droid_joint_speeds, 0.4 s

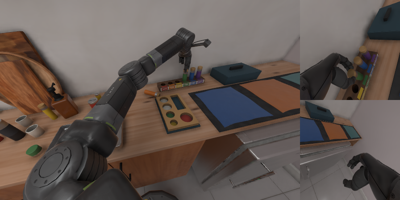R joints 133 68 -90 109 -93 90 -135, 470 -330 221, 0 0 -100, 100 -9 0, 42, tips 15 18 124, 23 75 126, 7 75 125, -10 40 66, -22 39 60. L joints 103 31 -74 47 61 -75 34, 728 332 117, 0 -2 -100, -95 -32 1, 22, tips 15 -27 124, 23 -63 125, 6 -64 125, -10 -43 56, -22 -42 51. Torso joints 206. Base. Head 43 36. Camera 123 59 417, 51 56 -65, 68 -73 -9

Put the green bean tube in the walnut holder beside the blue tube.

[0.00, 0.00, 0.00, 0.00, 0.00, 0.00, 0.00, 0.57, 0.000, 0.000, 0.000, 0.000, 0.000, 0.000, 0.000, 0.000, 0.000, 0.000, 0.000, 0.000, 0.000, 0.000, 0.000, 0.01, -0.01, 0.00, -0.01, 0.00, -0.01, 0.00, 0.72, -0.002, 0.039, 0.010, 0.003, -0.021, 0.005, 0.000, -0.022, 0.007, 0.000, 0.000, 0.000, 0.000, 0.000, 0.000, 0.000, 0.000, 0.000, 0.000, 0.00, 0.00]
